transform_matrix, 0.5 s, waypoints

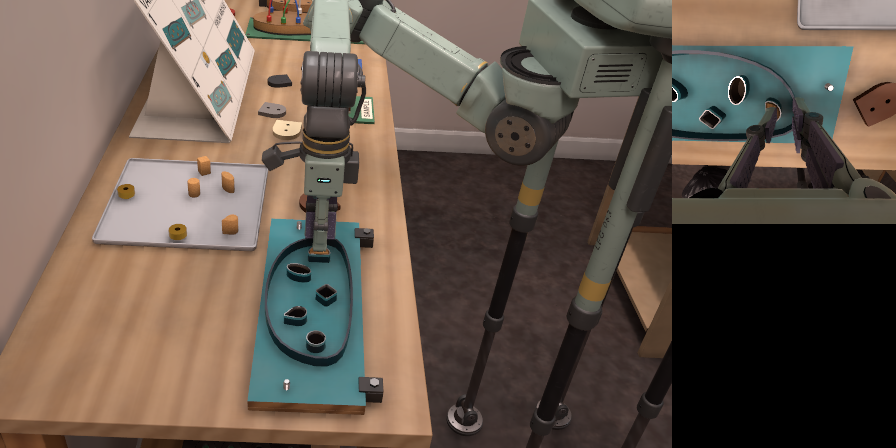R 588 140 52, 1 2 -100, -17 -98 -3, 22. Base. Camera 740 935 687, -17 -78 -60, -98 17 6
matrix: 0.985 -0.174 0.010 0.588 -0.175 -0.984 0.024 0.140 0.005 -0.025 -1.000 0.052; gripper: 0.022
base: 0.000 0.000 0.000

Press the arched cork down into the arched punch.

matrix: 0.993 -0.122 -0.002 0.603 -0.122 -0.993 0.002 0.128 -0.002 -0.002 -1.000 0.069; gripper: 0.025
